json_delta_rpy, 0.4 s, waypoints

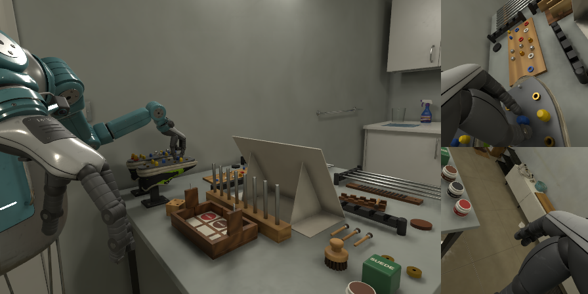R 409 -5 274, 0 0 -100, 100 0 0, 96, tips 15 -12 123, 21 106 124, 4 106 125. L 59 728 184, -1 -7 -100, -19 -98 7, 10, tips 15 -29 125, 15 -64 126, 6 -43 72. Base. Camera 660 -181 416, -39 90 -18, 92 39 -4

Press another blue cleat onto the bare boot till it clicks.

{"right": {"position": {"x": -0.1, "y": -0.1, "z": 0.6}}, "left": {"position": {"x": 1.6, "y": 11.6, "z": 18.0}, "rotation": {"roll": 3.8, "pitch": -1.0, "yaw": -0.1}, "thumb": {"thumb_x": 0.0, "thumb_y": -0.8, "thumb_z": -0.3}, "index": {"index_x": -0.2, "index_y": 0.1, "index_z": 0.0}, "middle": {"middle_x": -0.4, "middle_y": -0.3, "middle_z": 0.2}}, "base": {"forward": -0.1, "left": 0.3, "turn_left": 0.0}}
